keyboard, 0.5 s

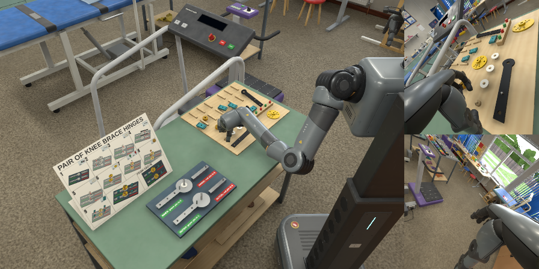R 821 667 1303, 1 100 0, 34 0 94, 96, tips 17 -13 122, 29 106 123, 6 107 125, -18 107 121. L 122 1096 1123, -1 100 1, 13 1 -99, 27, tips 17 -17 107, 27 -76 109, 6 -44 75, -13 -40 67. Base. Camera 1142, 0 70 72, 100 0 0

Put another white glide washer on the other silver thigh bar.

L> d29 f10 w43 e2
